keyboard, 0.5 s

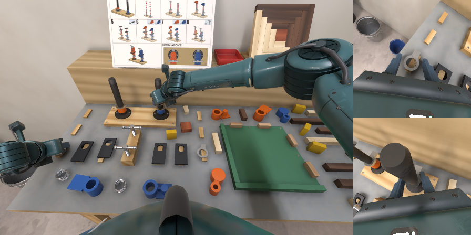R -72 388 508, -37 74 56, 83 0 55, 41. L -443 459 315, -25 74 63, 93 0 37, 54. Base. Head 0 44. Camera 488, 0 69 72, 100 0 0

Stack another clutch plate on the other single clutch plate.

R> f14 s1 x8 L> f7
